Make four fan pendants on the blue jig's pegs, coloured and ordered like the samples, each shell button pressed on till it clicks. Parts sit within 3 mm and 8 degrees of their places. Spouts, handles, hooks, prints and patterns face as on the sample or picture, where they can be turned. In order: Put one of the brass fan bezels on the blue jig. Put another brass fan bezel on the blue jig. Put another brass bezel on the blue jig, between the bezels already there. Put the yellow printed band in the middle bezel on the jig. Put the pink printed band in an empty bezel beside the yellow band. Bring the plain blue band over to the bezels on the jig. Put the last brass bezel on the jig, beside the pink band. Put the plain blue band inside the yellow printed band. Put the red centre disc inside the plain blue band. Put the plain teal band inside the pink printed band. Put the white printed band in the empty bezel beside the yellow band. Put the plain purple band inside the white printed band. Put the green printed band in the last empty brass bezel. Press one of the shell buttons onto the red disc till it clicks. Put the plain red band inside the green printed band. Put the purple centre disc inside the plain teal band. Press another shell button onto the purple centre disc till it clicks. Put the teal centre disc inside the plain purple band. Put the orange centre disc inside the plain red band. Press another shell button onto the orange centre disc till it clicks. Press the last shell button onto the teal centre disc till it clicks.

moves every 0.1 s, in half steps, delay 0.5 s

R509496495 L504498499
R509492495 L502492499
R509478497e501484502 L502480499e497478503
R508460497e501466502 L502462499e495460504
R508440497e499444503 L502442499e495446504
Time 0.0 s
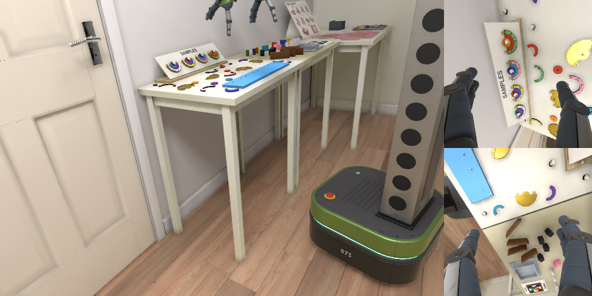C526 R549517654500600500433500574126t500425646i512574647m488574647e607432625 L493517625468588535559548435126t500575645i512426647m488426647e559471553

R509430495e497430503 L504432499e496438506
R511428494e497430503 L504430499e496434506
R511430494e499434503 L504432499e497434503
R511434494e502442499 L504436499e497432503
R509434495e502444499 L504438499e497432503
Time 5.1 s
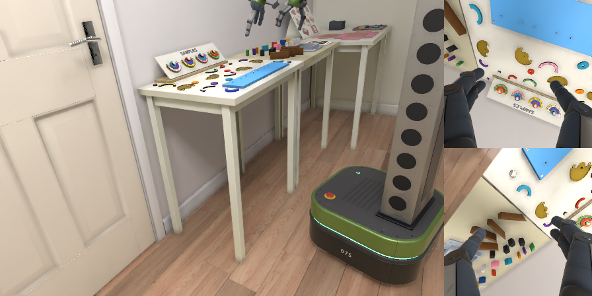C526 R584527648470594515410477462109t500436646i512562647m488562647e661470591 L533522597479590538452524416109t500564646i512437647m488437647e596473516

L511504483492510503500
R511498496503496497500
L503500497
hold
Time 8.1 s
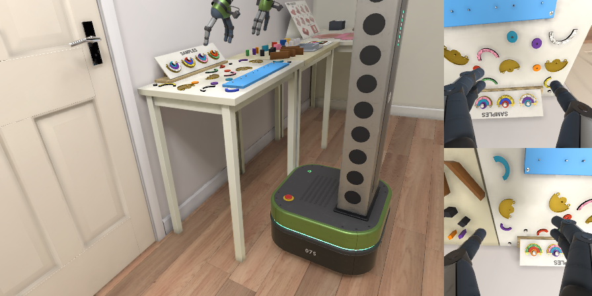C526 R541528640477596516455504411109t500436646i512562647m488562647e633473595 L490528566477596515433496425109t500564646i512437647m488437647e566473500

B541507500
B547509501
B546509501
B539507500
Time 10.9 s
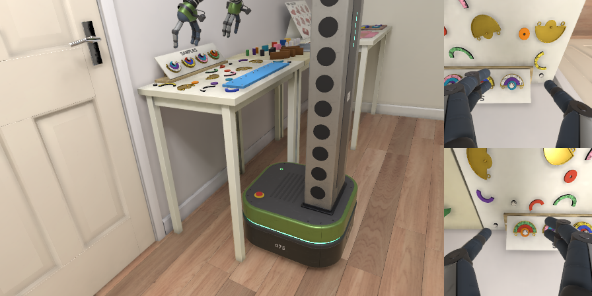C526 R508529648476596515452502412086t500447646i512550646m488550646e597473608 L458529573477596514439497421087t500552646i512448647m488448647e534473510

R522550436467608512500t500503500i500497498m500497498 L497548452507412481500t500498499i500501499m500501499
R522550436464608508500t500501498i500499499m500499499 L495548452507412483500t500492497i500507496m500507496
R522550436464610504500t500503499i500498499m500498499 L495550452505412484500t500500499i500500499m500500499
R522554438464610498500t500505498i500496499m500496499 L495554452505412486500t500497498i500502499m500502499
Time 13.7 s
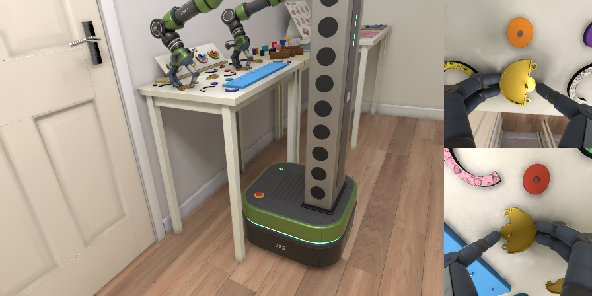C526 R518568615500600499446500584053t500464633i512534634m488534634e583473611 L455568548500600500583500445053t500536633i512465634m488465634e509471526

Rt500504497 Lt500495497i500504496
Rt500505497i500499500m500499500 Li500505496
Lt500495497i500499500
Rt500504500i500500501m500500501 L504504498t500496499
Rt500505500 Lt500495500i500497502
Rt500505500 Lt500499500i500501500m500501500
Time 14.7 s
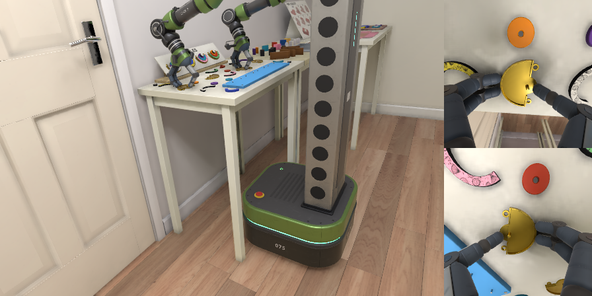C526 R518569615500600500446500584047t500470630i512534633m488534633e583473611 L455569548499600500583501445047t500530630i512466633m488466633e509471526

Rt500512495 Li500509497m500510497
Ri500491498m500491498
hold
hold
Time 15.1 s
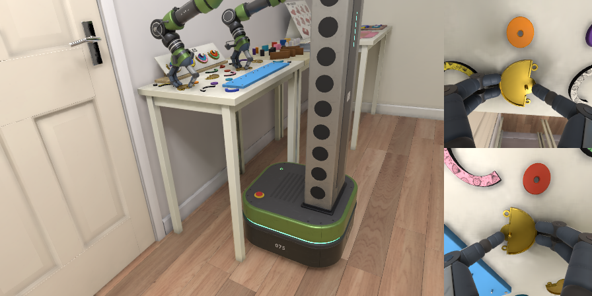C526 R518569615500600500446500584045t500471630i512533632m488533632e583473611 L455569548500600500583501445045t500529629i512467632m488467632e509471526

R502490500500500502500 L502488500500498502500
R502476500 L504474500502500504500
R504460498500496504500 L506458498502502506500
R506448498500490506500 L510446497502508506500
R509446491501472508500 L518444497502522506500
R515448487503452508500 L528448496500540504500
R519458481505422510500 L544460495498564502500
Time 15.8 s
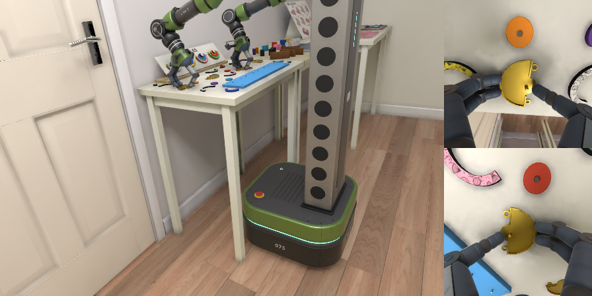C526 R518569615500600500446500584044t500471629i512533632m488533632e583473611 L455569548500600500584500445044t500529629i512468631m488468632e509471526

R526470474507400510500 L554470496496584500500
R528482470509380509500 L564482496496600498500
R532490468511370507500 L570490495496608498500
R534496466510364503500 L574496493496614496500
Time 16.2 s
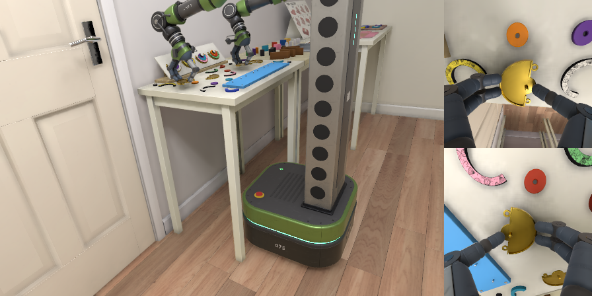C526 R518562614497600500442499581044t500472629i512533632m488533632e588474610 L456562548497600502581504442044t500529629i512468631m488468632e516472523

R534498466512362499500 L576498493496616496500
R534498464512362495500 L576498491496616498500
R532498464512362493500 L576498491496616498500
R532498464509362491500 L576498491498616500500
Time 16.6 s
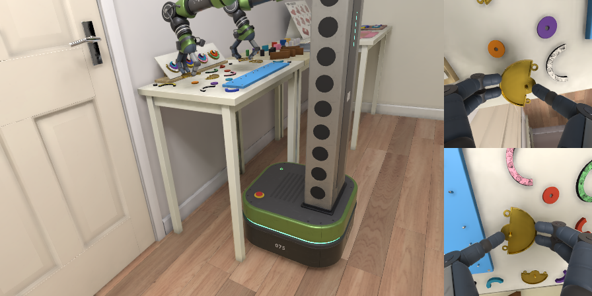C526 R521557611491600500411492546044t500472629i512533632m488533632e592474609 L463557548497600502553503415044t500529629i512468631m488468632e526474518

R532500466509360491500 L574498493498616500500
R532498466507360491500 L576498493500616500500
R534498466507360491500 L574498493500616500500t500488495i500508498m500508498
R534498466506360494500 L576498491500616500500
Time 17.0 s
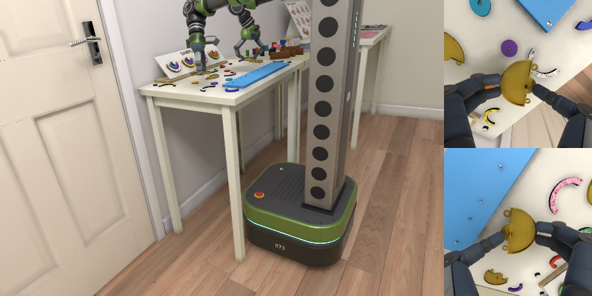C526 R526556606490600499404490474044t500472629i512533632m488533632e597473610 L475556547499600501494501400044t500529629i512468631m488468632e537473509

R532500466504360496500 L574500493502616500500
R532502468502362498500 L574502493502616498500
R532506468502362498500 L574506493502614498500
R532512468502364500500 L572512493502612500500
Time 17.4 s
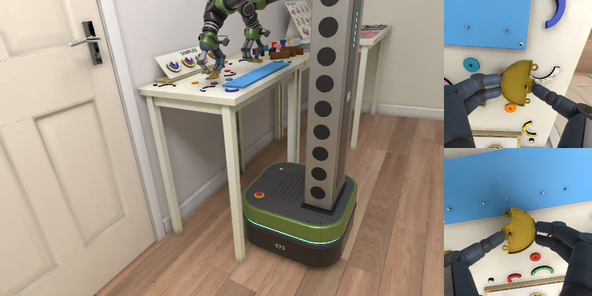C526 R531556600495600499448496415044t500472629i512533632m488533632e601473614 L486556546500600500436500423044t500529629i512468631m488468632e545470495

R530518470502370500500 L570520493502606500500
R526524472500388502500 L560526494502592500500
R521528479498410500500 L550528497500576498500
R515526485498438500500 L534526498500552498500
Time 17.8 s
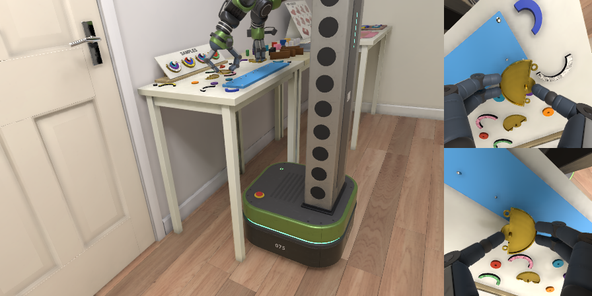C526 R536556595499600499520499402044t500472629i512533632m488533632e608471621 L498556545500600499403500475044t500529629i512468632m488467632e546464478

R509522491498462500500 L522522498500532498500
R506514496
L506508500502506500500
hold
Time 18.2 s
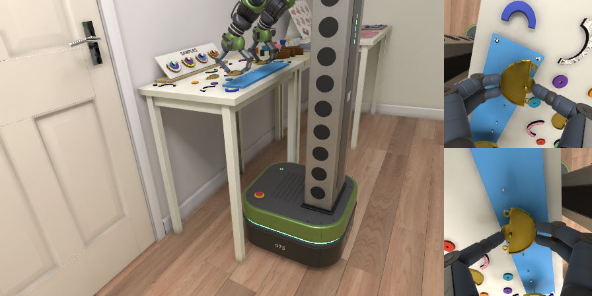C526 R540559590500600501579500439044t500472629i512533632m488533632e613468631 L508559544500600500405500533044t500529629i512468632m488467632e539458466

hold
hold
hold
hold
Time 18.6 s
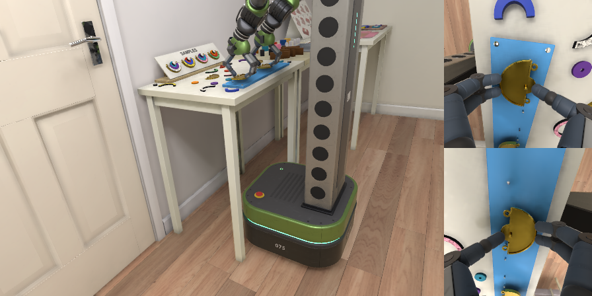C526 R542562588500600500593500463044t500472629i512533632m488533632e615467633 L513562543500600499416501554044t500529629i512468632m488467632e535458464

hold
L500500500
R500500502 L498500500
hold
hold
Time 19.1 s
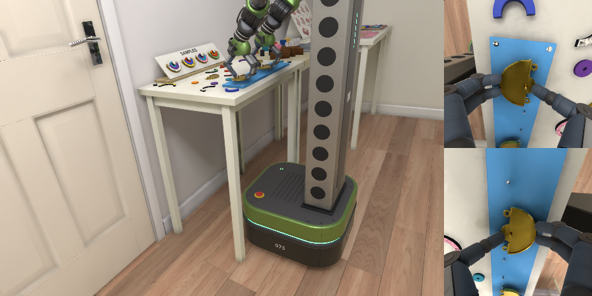C526 R542563588500600500593500463044t500472629i512533632m488533632e615467633 L513563543500600500416500554044t500529629i512468632m488467632e534457464

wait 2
R498504500 L502504502
R496508498 L502510502
R496512498 L502512502
R496512498 L500514500
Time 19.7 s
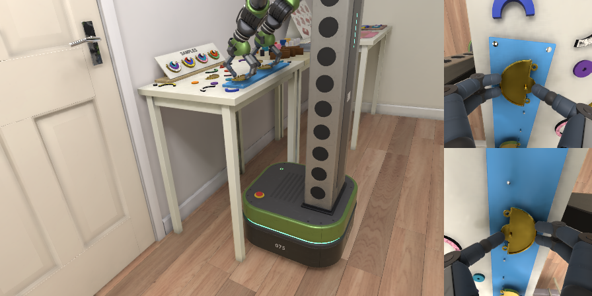C526 R542563588500600500593500463044t500472629i512533632m488533632e615467633 L513563543500600500416500554044t500529629i512468632m488467632e535457464

R498512500 L500512500
R500508500
R500506500 L500506500
L500506500
hold
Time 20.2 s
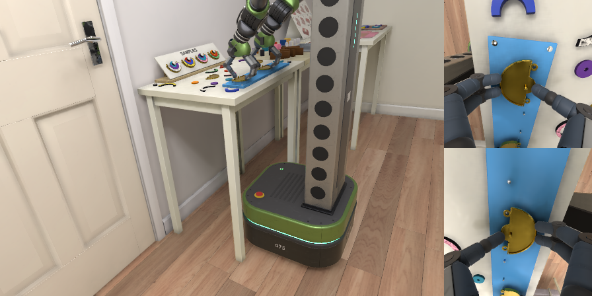C526 R542564588500600500593500463044t500472629i512533632m488533632e614467632 L513564544500600500416500554044t500529629i512468632m488467632e535458465

hold
hold
Rt500506498i500495499m500495499 Lt500494497i500504499m500504499
Rt500499500i500499500m500499500 Lt500499500i500500501m500500501
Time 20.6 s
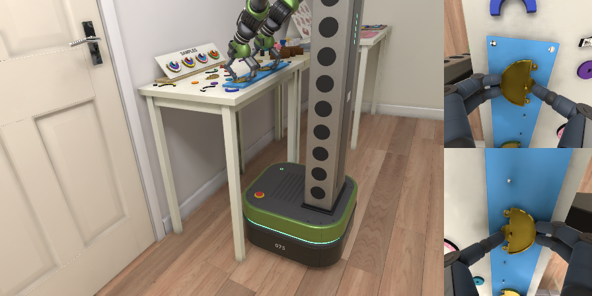C526 R542565588500600500593500463044t500472629i512533632m488533632e614467632 L513565544500600500416500555044t500529629i512468632m488468632e535458465

R500506500502500502500t500498500i500501502m500501502 Lt500501500i500498502m500498502
Rt500497500i500503505m500503505 Lt500503500i500497505m500497505
hold
Li500498503m500498503
R500504500i500502503m500502503 Li500498502m500498502
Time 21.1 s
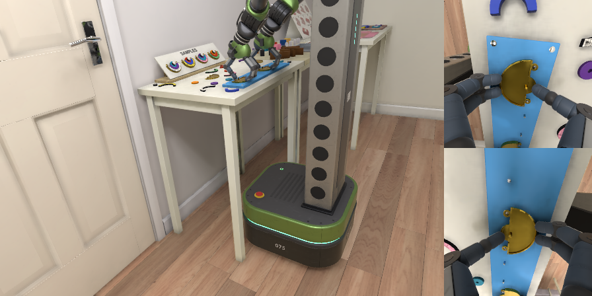C526 R542565588500600499593499463044t500472629i512533632m488533632e614467632 L513565544501600500416501555044t500529629i512468631m488468631e535458465

Rm500503503 Li500497502m500497502
R500500500i500503503 L500500500i500497503m500497503
R500492500 L500490500
R498482500i500503502m500504502 L496480500500498500500t500492500i500499500m500499500
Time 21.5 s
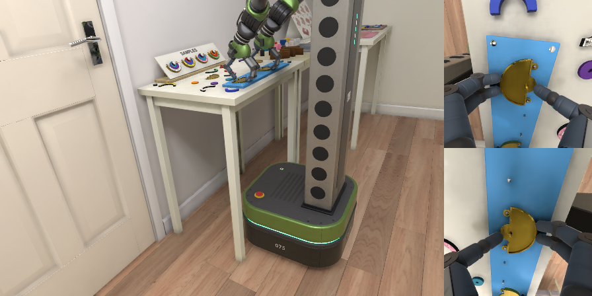C526 R541565588500600500593500464049t500469629i512535635m488534635e614467632 L513565544501600500416500555048t500532629i512466634m488466634e535458465

R496470500 L492468501500496500500t500489501i500499500m500499500
R482460499t500497502i500499498m500499498 L476460508500486500500t500489501i500499500
R462460499500498500500i500496495m500496495 L451458515500472502500t500489500
R432466497t500497502 L416464528500450502500t500499499i500504497m500504497
R401474495 L378474538500430502500t500497500i500503496m500503496
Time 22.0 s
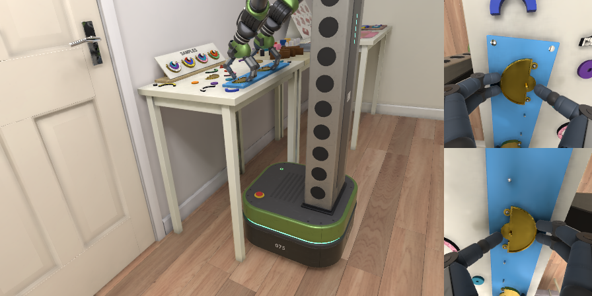C526 R541565588500600500593500463050t500469629i512536637m488536637e614467632 L513565544501600500416501555050t500532629i512465636m488465636e535458465

R377482494500498500500 L349484544498414500500t500497500i500511495m500510495
R361490495 L327492550498402500500i500511497m500510497
R351496494500498500500 L317498553498396500500m500510498
R347504494500498500500 L311502555498392502500i500512499m500513499
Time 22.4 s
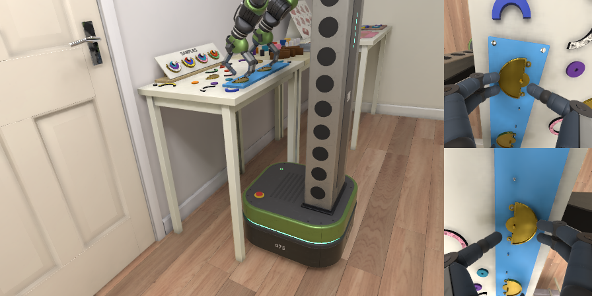C526 R539560588500600500593500464052t500467631i512535636m488536636e615467632 L510560545501600500413501549039t500520630i512464636m488464636e541458465

R349510492500496502500 L313510555498392502500t500497499i500502499m500502499
R353518494 L317518555498394502500t500493496i500504498m500503498
R369526493 L335524549498404502500t500500501i500502500m500502500
R389532494500498502500 L363530544498420502500t500498499i500504499m500504500
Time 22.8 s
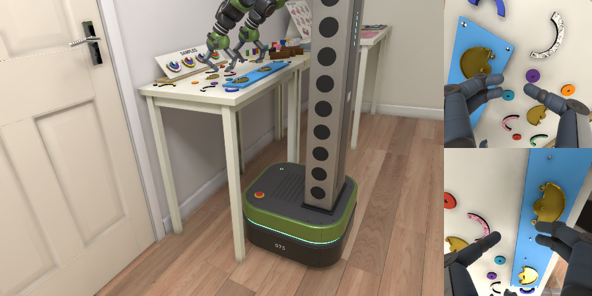C526 R523556586500600500594500465051t500465632i512533633m488534633e609471621 L490557551501600500401501510026t500516629i512473631m488473631e551465485

R420532495 L400530531498440502500t500504502i500502501m500501501
R450528497 L437526520498462502500t500501500
R476520498 L466518508500478502500t500503501i500502501m500502501
hold
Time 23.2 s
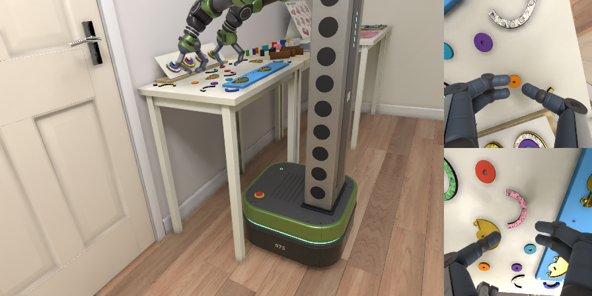C526 R499558585500600500594500466051t500465632i512533633m488534633e591474610 L461558560501600500411501454015t500513628i512481630m488481630e535473511

hold
R500502500 L502500502500500500500
R500500500
hold
